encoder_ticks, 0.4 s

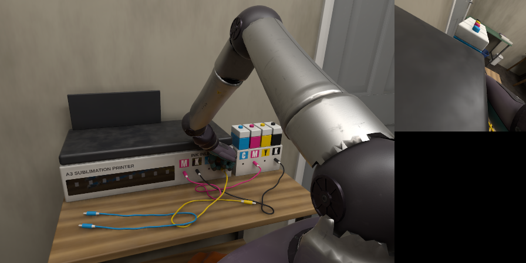R joints 15 64 12 75 116 -56 -38, 622 -201 839, 17 -5 -98, -25 -97 0, 0, tips 15 37 104, 19 57 107, 7 45 63, -10 43 56, -22 42 50. Torso joints 726. Base. Camera -62 277 1296, 82 -45 -35, -48 -88 2
2224,2774,2184,2898,3372,1405,1613,0,15,37,104,19,57,107,7,45,63,-10,43,56,-22,42,50,726,0,0,2048

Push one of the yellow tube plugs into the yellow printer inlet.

2224,2767,2183,2912,3369,1404,1618,2,15,34,106,18,60,107,7,45,63,-11,43,55,-21,41,51,726,0,0,2049
